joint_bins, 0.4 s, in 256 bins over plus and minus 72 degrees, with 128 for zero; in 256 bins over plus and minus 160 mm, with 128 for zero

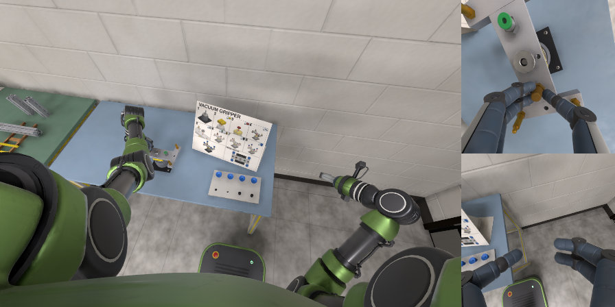R joints 35 -12 137 52 -102 75, 442 -329 332, 59 -13 -80, -20 -98 1, 44, tips 0 -31 129, 12 30 131, -12 30 131. L joints 32 38 44 -28 -99 -60, 549 550 131, 11 -7 -99, -87 47 -13, 10, tips 0 15 145, 12 -13 147, -12 -12 147. Torso joints 828. Base. Camera 100 13 969, 51 9 -85, 18 -98 0

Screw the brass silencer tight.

128 128 128 128 128 128 88 128 128 128 128 128 128 128 128 128 128 117 147 128 157 69 0 128 128 128 128 128 128 128 128 128 128 128 128 128
